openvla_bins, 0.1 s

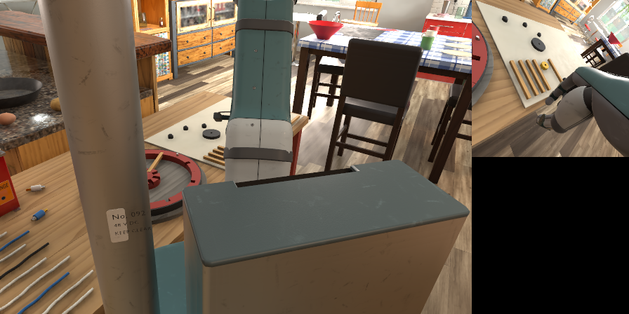R 17 -26 1054, -5 87 49, 3 -49 87, 12, tips 15 28 124, 15 66 125, 7 43 74. Base. Camera 617, 5 -87 -49

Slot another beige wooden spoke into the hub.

128 128 128 128 128 128 31 128 128 128 128 128 128 128 128 128 137 128 133
